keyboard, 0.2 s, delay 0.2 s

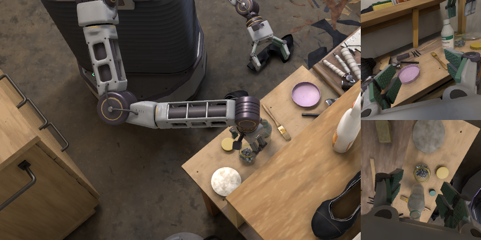R 30 1508 592, 1 100 0, -68 0 73, 81. L 137 1550 916, 34 21 -92, -94 -1 -35, 100. Camera 2081, -12 90 41, 99 13 0

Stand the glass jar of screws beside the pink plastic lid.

R> f12 L> f12 w1
